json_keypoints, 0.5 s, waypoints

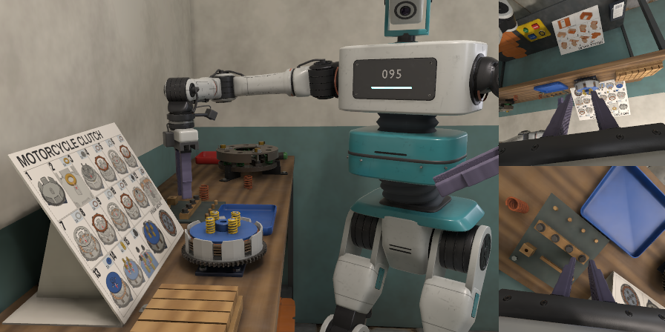R 446 -412 894, 0 0 -100, 45 89 0, 27. L 415 215 997, 33 -80 -50, 92 38 0, 40. Base. Camera 1229 463 1196, -75 -63 -20, -64 77 -2
{"right": {"points": [446.1, -411.8, 1013.8, 435.3, -433.0, 893.8, 456.7, -390.7, 893.8]}, "left": {"points": [375.5, 311.7, 1057.2, 443.0, 226.9, 997.4, 387.2, 204.0, 997.4]}, "base": [0.0, 0.0, 0.000]}

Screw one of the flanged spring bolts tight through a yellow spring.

{"right": {"points": [448.7, -411.4, 977.8, 438.3, -432.9, 857.9, 458.8, -390.1, 857.8]}, "left": {"points": [375.5, 311.7, 1057.1, 443.0, 227.0, 997.3, 387.3, 204.0, 997.3]}}
